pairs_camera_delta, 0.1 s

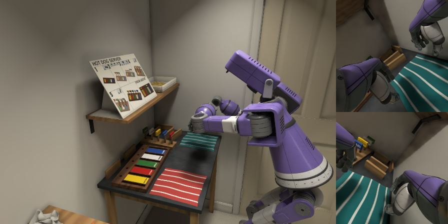R 265 80 1699, -2 93 36, -84 -21 49, 38, tips 15 20 124, 21 74 126, 4 74 125, -12 74 122. L 208 132 1560, -1 93 36, 81 22 -54, 39, tips 15 -20 124, 21 -73 125, 4 -73 125, -12 -74 122. Base. Camera 792, -2 -94 -34

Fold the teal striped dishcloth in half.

R: position x=+6 y=+38 z=+13 rotation rx=-0.7 ry=+0.9 rz=-1.1 thumb thumb_x=+0 thumb_y=+0 thumb_z=+0 ring ring_x=+0 ring_y=+0 ring_z=+0 | L: position x=+6 y=+38 z=+13 rotation rx=-0.5 ry=+0.3 rz=-0.8 thumb thumb_x=+0 thumb_y=+0 thumb_z=+0 index index_x=+0 index_y=+0 index_z=+0 middle middle_x=+0 middle_y=+0 middle_z=+0 ring ring_x=+0 ring_y=+1 ring_z=+0 | base forward=+0 left=+0 turn_left=+0.0
